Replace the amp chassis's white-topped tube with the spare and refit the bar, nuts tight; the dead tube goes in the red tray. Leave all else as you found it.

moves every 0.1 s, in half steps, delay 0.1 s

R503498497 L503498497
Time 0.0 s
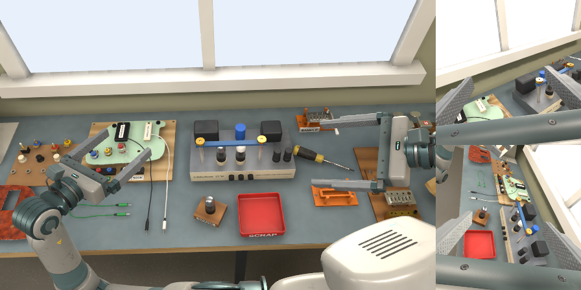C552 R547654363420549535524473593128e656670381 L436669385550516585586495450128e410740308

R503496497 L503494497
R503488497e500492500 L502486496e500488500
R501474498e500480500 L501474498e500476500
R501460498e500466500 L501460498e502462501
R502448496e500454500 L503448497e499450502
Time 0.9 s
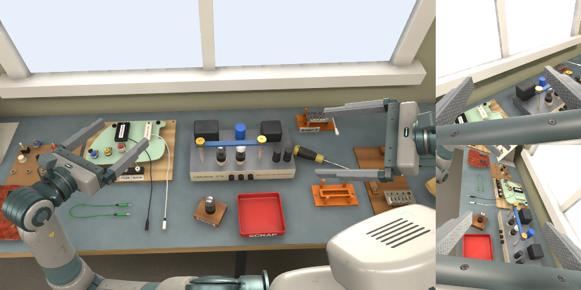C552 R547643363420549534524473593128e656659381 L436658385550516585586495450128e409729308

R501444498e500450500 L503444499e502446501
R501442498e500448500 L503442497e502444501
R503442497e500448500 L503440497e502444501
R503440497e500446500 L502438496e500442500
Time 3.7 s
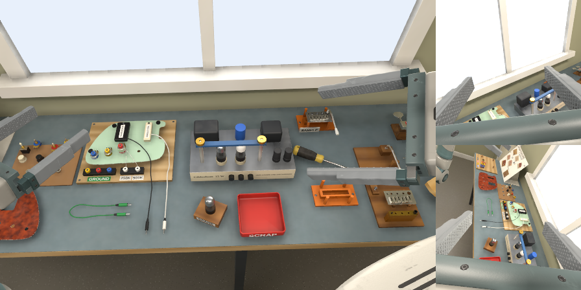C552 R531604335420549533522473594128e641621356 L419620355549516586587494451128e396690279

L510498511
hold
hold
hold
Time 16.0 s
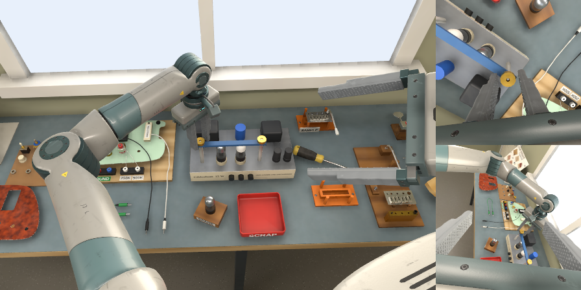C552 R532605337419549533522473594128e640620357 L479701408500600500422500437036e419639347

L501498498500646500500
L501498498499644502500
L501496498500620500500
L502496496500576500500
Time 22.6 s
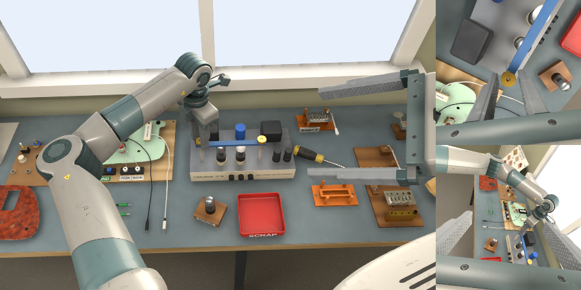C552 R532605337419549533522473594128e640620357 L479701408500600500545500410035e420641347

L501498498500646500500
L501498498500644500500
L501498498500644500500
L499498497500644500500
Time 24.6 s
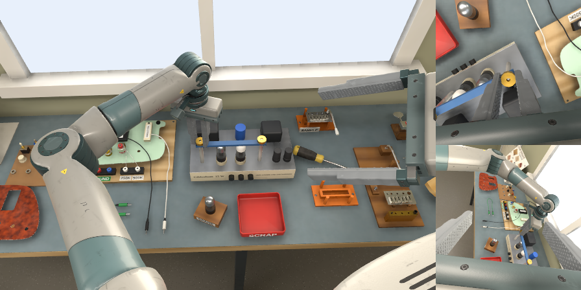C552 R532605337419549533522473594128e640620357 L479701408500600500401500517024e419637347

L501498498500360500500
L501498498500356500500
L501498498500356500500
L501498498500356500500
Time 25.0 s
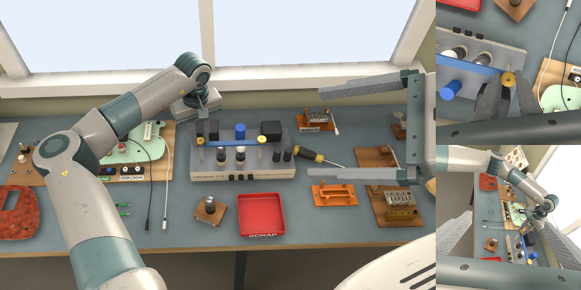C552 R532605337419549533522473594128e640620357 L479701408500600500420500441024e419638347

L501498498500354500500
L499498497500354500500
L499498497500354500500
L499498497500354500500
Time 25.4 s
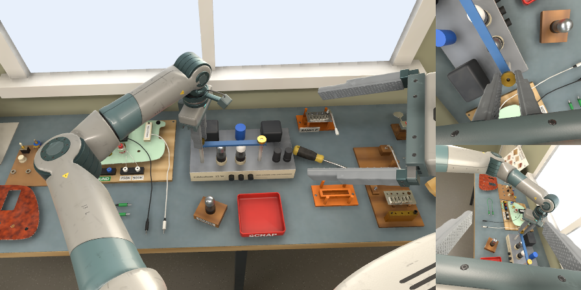C552 R532605337419549533522473594128e640620357 L479700408500600500489500401024e420640347

L499498497500354500500e506506502
L499498497500354500500
L499498497500356500500
L500498496500356500500
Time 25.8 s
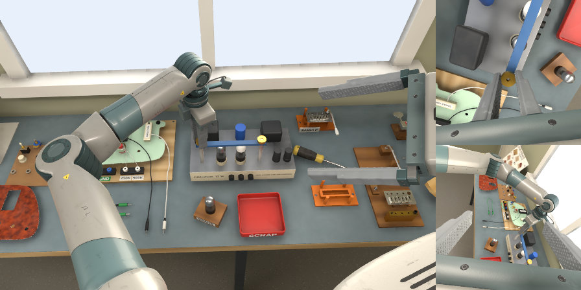C552 R532605337419549533522473594128e640620357 L479700408500600500566500425024e420641347

L500498496500354500500
L500498496500354500500
L500498496500354500500
L502498496500354500500
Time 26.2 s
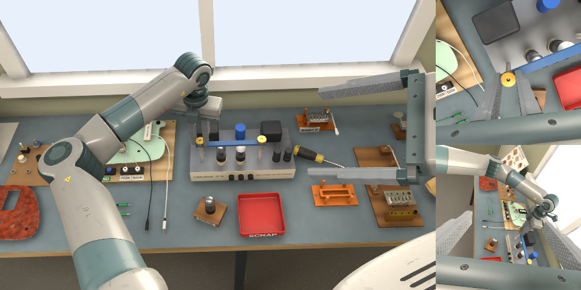C552 R532605337419549533522473594128e640620357 L479700408500600500600500498024e420644346

L502498496500354500500
L502498496500354500500
L502498496500356500500
L500498496500356500500
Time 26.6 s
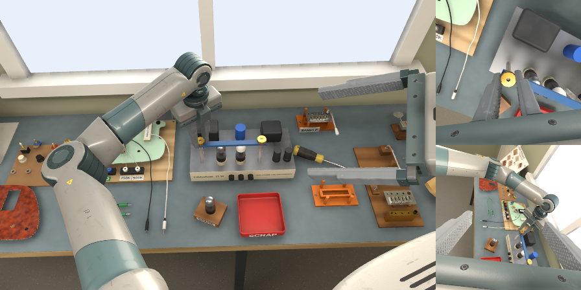C552 R532605337419549533522473594128e640620357 L479700408500600500569500573024e421646346

L500498496500356500500
L500498496500354500500
L502498496500362500500
L502498496500400500500
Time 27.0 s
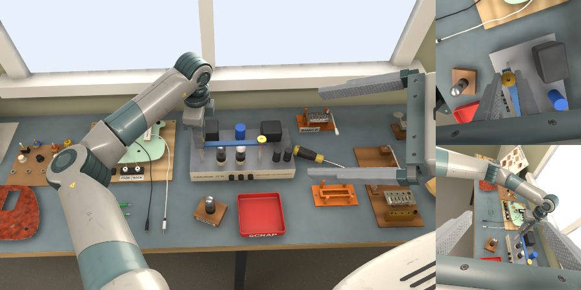C552 R532605337419549533522473594128e640620357 L479700408499600500494500600024e422649346

L502498496500444500500
hold
hold
hold
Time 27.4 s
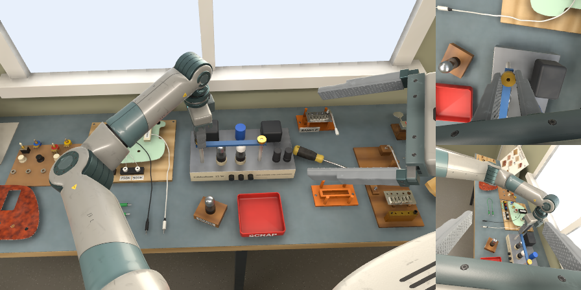C552 R532605337419549533522473594128e640620357 L479700408499600500470500595024e423650346

hold
L502498496500502500512
hold
L501498498
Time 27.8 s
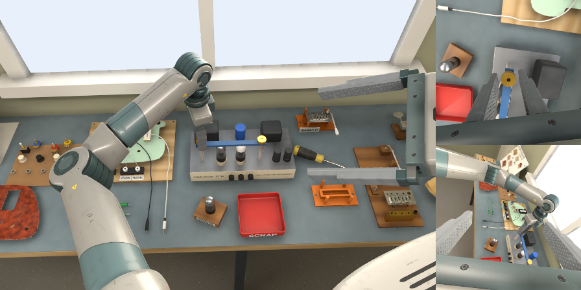C552 R532605337419549533522473594128e640620357 L479700408499600500470500595036e423650346

hold
L500498500500524500500
L501498498500568500500
L501496498500610500500
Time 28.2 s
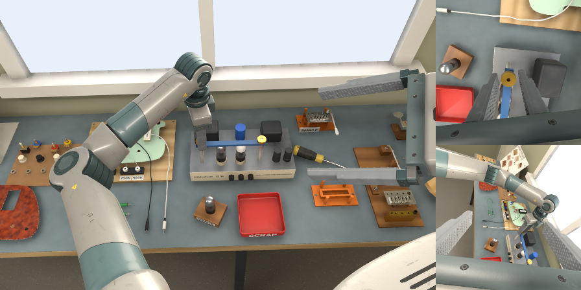C552 R532605337419549533522473594128e640620357 L479701408499600500482500598036e423650346

L500496496500634500500
L499498497500642500500
L499498497500644500500
L501498498500644500500
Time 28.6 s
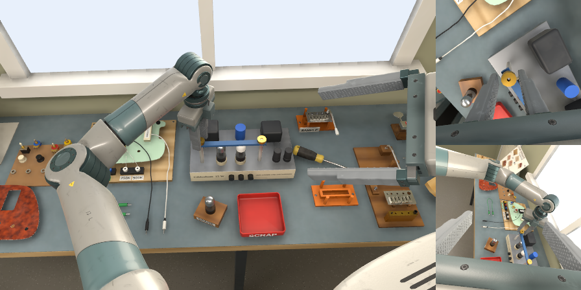C552 R532605337419549533522473594128e640620357 L479700408499600500557500582036e421647346

L501498498500644500500
L501498498500646500500
L501496498500646500500
L501496498500646500500
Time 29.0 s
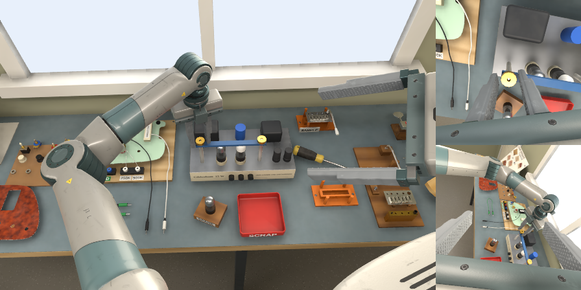C552 R532605337419549533522473594128e640620357 L479700408500600500599500514036e421644347

L502498496500644500500
L502498496500644500500
L501498498500644500500
L501498498500646500500
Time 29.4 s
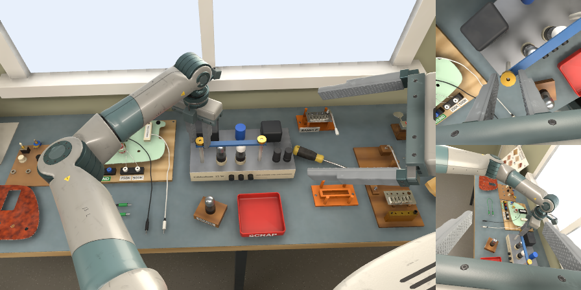C552 R532605337419549533522473594128e640620357 L479700408500600500577500437036e420642347

L501498498500646500500
L501498498500646500500
L501498498500644500500
L501498498500644500500
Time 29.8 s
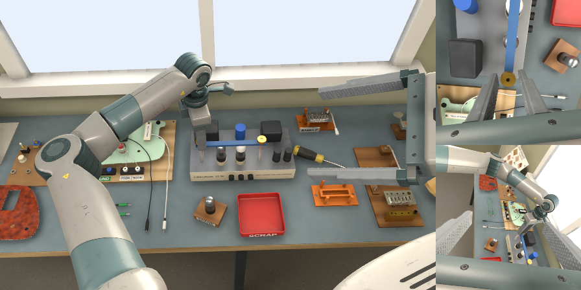C552 R532605337419549533522473594128e640620357 L479701408500600500505500400036e419640347

L501496498500644500500
L500498496500646500500
L500498496500646500500
L502498496500646500500
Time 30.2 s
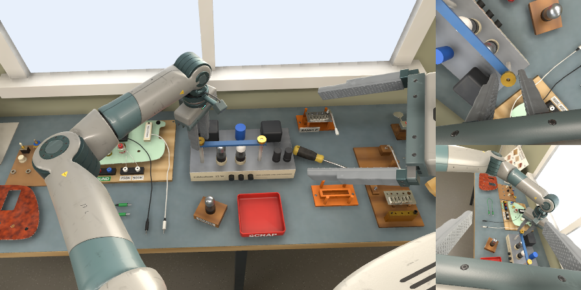C552 R532605337419549533522473594128e640620357 L479700408500600500430500429036e419638347

L501498498500644500500
L501498498500644500500
L501498498500644500500
L501496498502620501500
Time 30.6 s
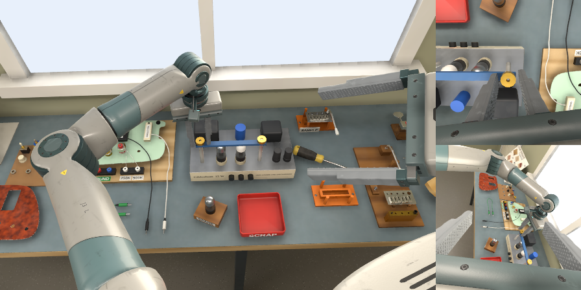C552 R532605337419549533522473594128e640620357 L479700408501600500400501503036e419637347

L501498498502576501500
hold
L502498496499512502500
L502498496499502502464
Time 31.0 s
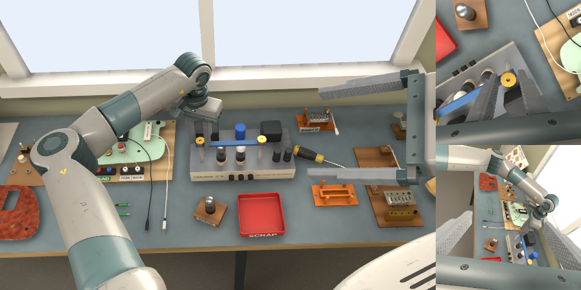C552 R532605337419549533522473594128e640620357 L479700408500600500407500536036e419636347

hold
L501498498500500500500
hold
L501498498500476500500
L501498498500432500500
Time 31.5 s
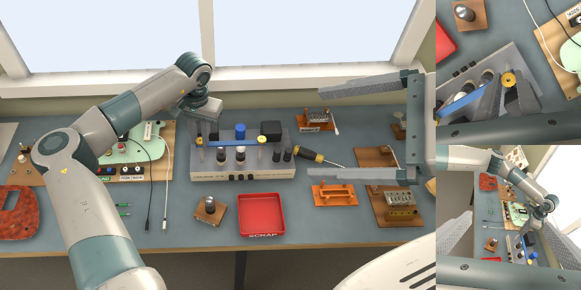C552 R532605337419549533522473594128e640620357 L479700408500600500407500536024e419636347

L501498498500390500500
L501498498500366500500
L501498498500358500500
L501498498500354500500
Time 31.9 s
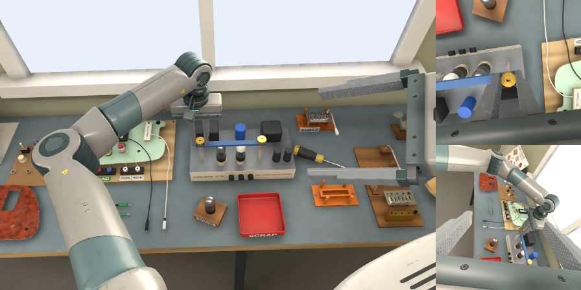C552 R532605337419549533522473594128e640620357 L479700408500600500403500477024e419638347

L501498498500354500500
L501498498500354500500e504504502
L499498497500356500500
L499498497500356500500
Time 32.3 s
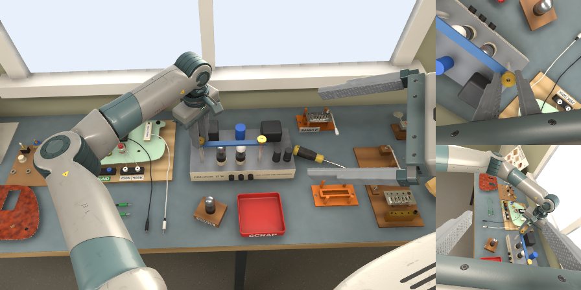C552 R532605337419549533522473594128e640620357 L479700408500600500451500413024e420639347

L499498497500354500500
L499498497500354500500
L499498497500354500500
L499498497500354500500
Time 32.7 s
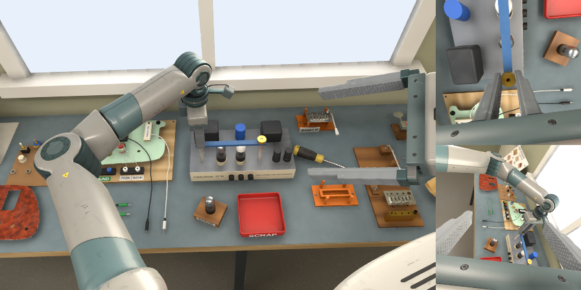C552 R532605337419549533522473594128e640620357 L479700408500600500531500405024e420640347

L500498496500354500500
L500498496500356500500
L500498496500356500500
L500498496500356500500
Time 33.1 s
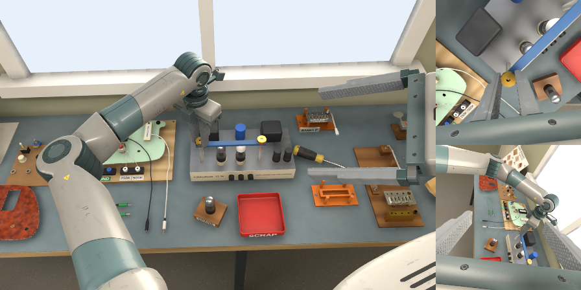C552 R532605337419549533522473594128e640620357 L479700408500600500591500459024e420642347

L500498496500354500500
L500498496500354500500
L500498496500354500500
L500498496500354500500
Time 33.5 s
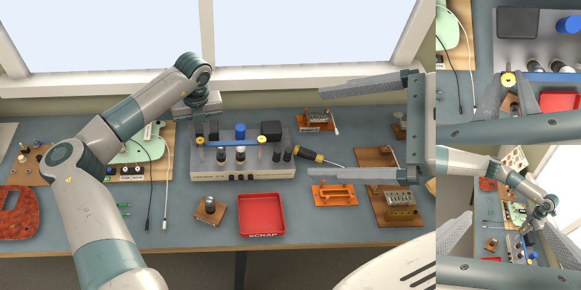C552 R532605337419549533522473594128e640620357 L479700408500600500592500539024e421645347

L502498496500356500500
L502498496500356500500
L502498496500356500500
L502498496500354500500
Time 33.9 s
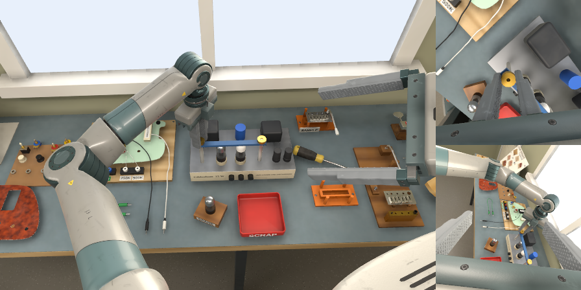C552 R532605337419549533522473594128e640620357 L479700408500600500534500594024e422648347

L502498496500378500500
L502498496500424500500
hold
L502498496500490500500
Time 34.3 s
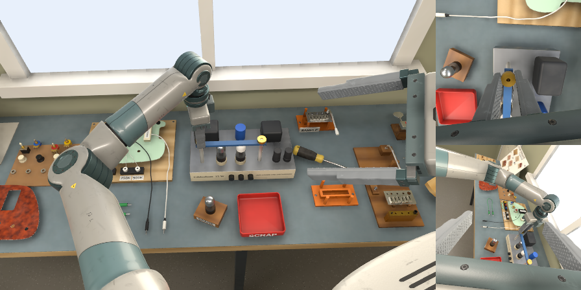C552 R532605337419549533522473594128e640620357 L479700408500600500472500596024e423650346

hold
hold
L502498496500500500512
hold
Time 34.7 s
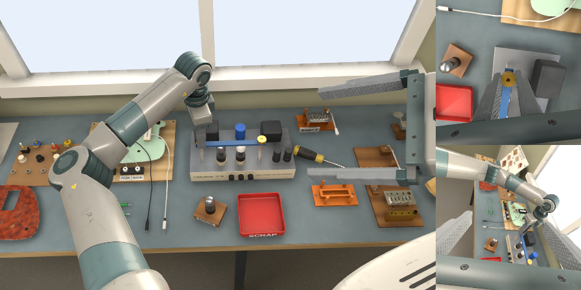C552 R532605337419549533522473594128e640620357 L479700408500600500470500595024e423650346

hold
hold
L500498500500506500500
L500498500500544500500
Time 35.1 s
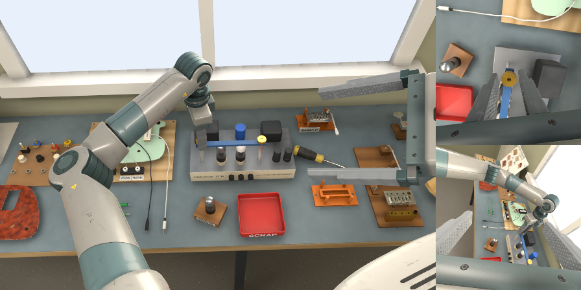C552 R532605337419549533522473594128e640620357 L479700408500600500471500596036e423650346

L501496498500586500500
L499496497500620500500
L499496497501632498500
L499498497501636498500
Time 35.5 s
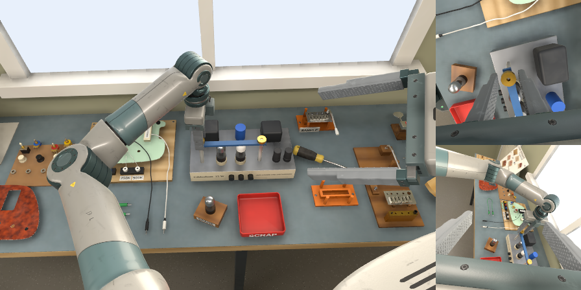C552 R532605337419549533522473594128e640620357 L479700408500600500526501596036e422648347

L501498498500638500500
L501498498500638500500
L501498498500638500500
L501498498500638500500
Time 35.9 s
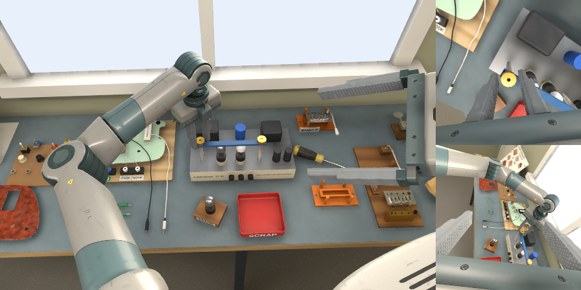C552 R532605337419549533522473594128e640620357 L478700408500600500587501550036e421645347

L502498496501640498500
L502498496501640498500
L502498496500638500500
L501496498500638500500
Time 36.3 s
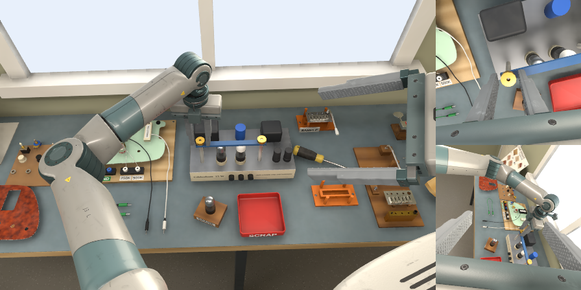C552 R532605337419549533522473594128e640620357 L479700408500600500596500473036e420643347

L501496498500638500500
L501498498500638500500
L501498498500638500500
L501498498500638500500
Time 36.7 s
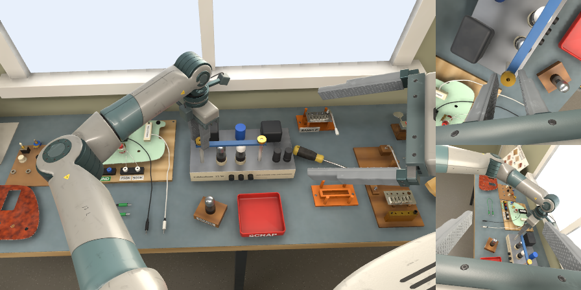C552 R532605337419549533522473594128e640620357 L479700408500600500548500413036e420641347

L501498498500640500500
L501498498500640500500
L501496498500638500500
L500498496500638500500
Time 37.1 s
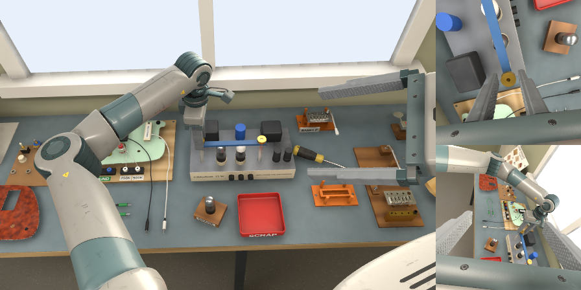C552 R532605337419549533522473594128e640620357 L479700408500600500471500404036e420639347

L500498496500638500500
L499498497500638500500
L501498498500638500500
L501498498500638500500
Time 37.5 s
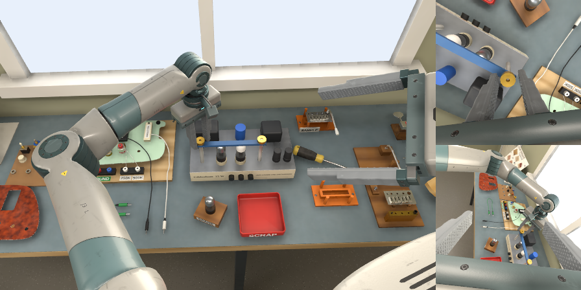C552 R532605337419549533522473594128e640620357 L479700408500600500412500453036e419638347

L501498498500632500500
L501496498500596500500
hold
hold
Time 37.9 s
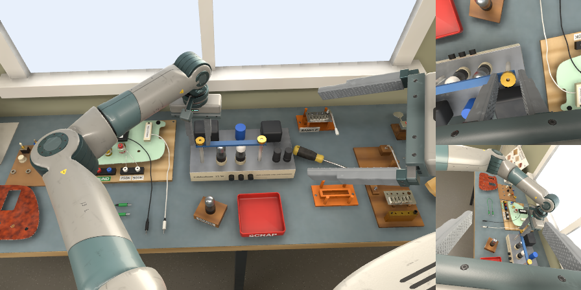C552 R532605337419549533522473594128e640620357 L479700408500600500400500508036e419637347

L502498496500504500464
hold
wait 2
L501498498500494500500
L501498498500456500500
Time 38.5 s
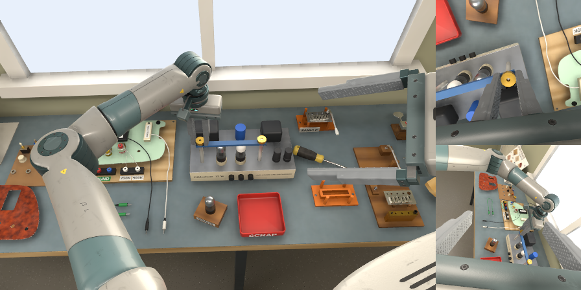C552 R532605337419549533522473594128e640620357 L479700408500600500401500512026e419637347

L501498498500414500500
L501498498500380500500
L501498498500368500500
L501498498500362500500
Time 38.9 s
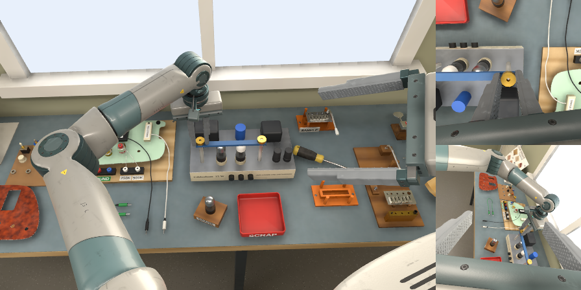C552 R532605337419549533522473594128e640620357 L479700408500600500406500466026e419638347

L501498498500362500500
L499498497500362500500
L499498497500362500500e504504502
L499498497500360500500
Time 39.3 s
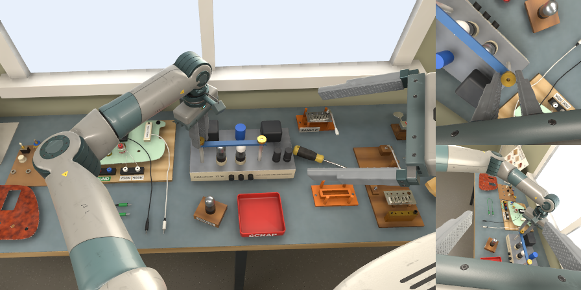C552 R532605337419549533522473594128e640620357 L479700408500600500458500409026e419639347

L499498497500360500500
L499498497500360500500
L499498497500362500500
L499498497500362500500
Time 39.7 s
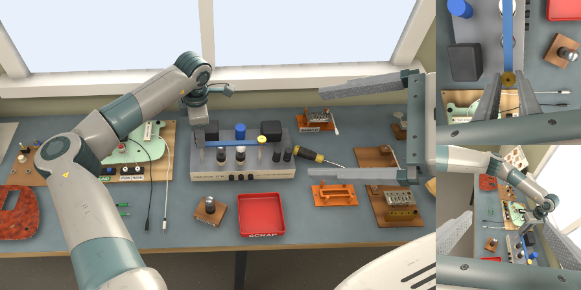C552 R532605337419549533522473594128e640620357 L479700408500600500535500406026e420640347

L500498496500362500500
L500498496500362500500
L500498496500360500500
L500498496500360500500
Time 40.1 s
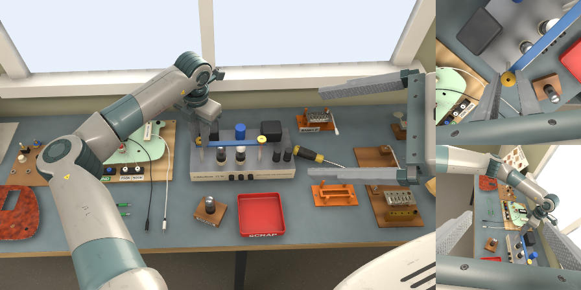C552 R532605337419549533522473594128e640620357 L479700408500600500591500459026e420642347

L500498496500360500500
L500498496500362500500
L502498496500362500500
L502498496500362500500
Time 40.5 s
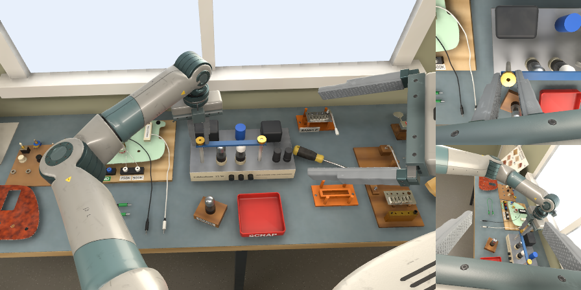C552 R532605337419549533522473594128e640620357 L479700408500600500593500536026e421645347

L502498496500362500500
L502498496500362500500
L502498496500362500500
L502498496500360500500
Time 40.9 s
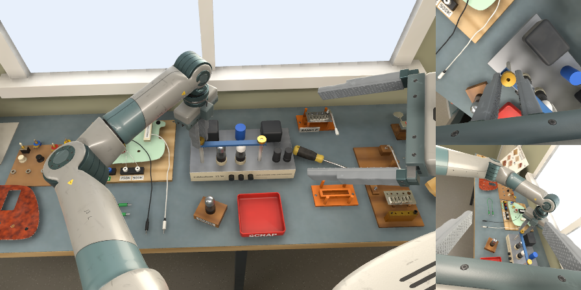C552 R532605337419549533522473594128e640620357 L479700408500600500540500592026e422647347

L502498496500368500500
L502496496500404500500
L501492498
hold
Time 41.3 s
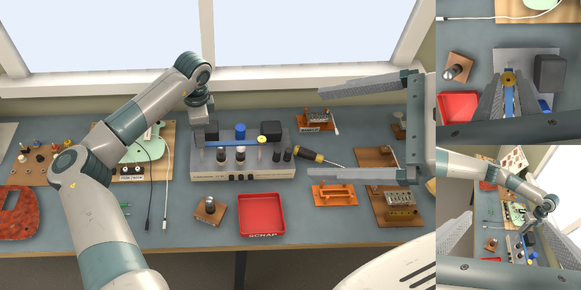C552 R532605337419549533522473594128e640620357 L479700408500600500474500597026e422649346

hold
hold
hold
L500474496
L497456488500502500500e488462502
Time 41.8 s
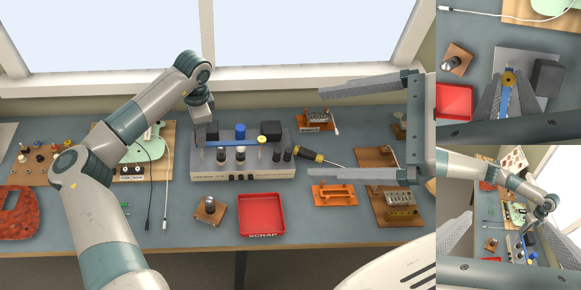C552 R532605337419549533522473594128e640620357 L479699408500600500470500595026e423649347

L488454462502508501500e467454490
L478472431500514500500e446470470
L467496401500520500500e428494449
L461512383498524499500
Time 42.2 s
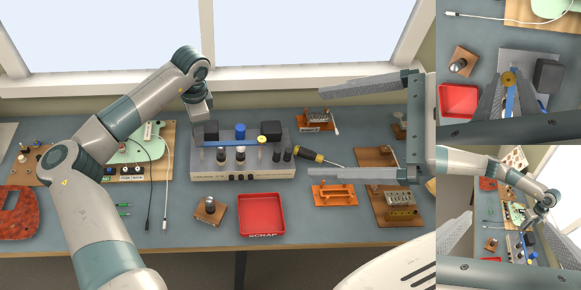C552 R532605337419549533522473594128e640620357 L477693402499600501475499597026e415644343

L461532374498526499500
L463550375498526499500
L469570382498524499500
L474586389498522499500
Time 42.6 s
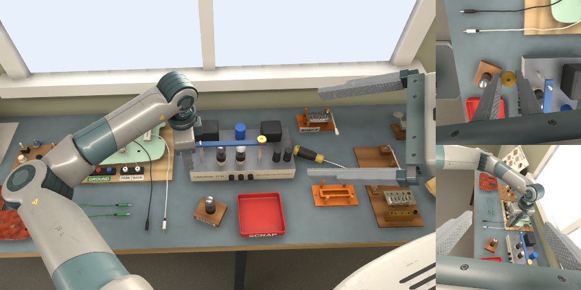C552 R532605337419549533522473594128e640620357 L470699382500600501489499599026e402647330

L477596396497518501500
L479600402498518499500
L484594417498514499500
L486584431500512500500
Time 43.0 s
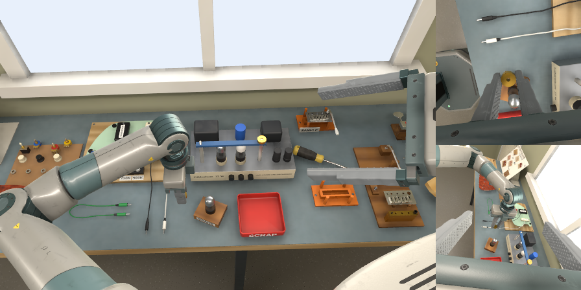C552 R532605337419549533522473594128e640620357 L466715365500600500499500600026e394654318

L492572453500508500500
L496564470
L498558484500502500500
L500558491
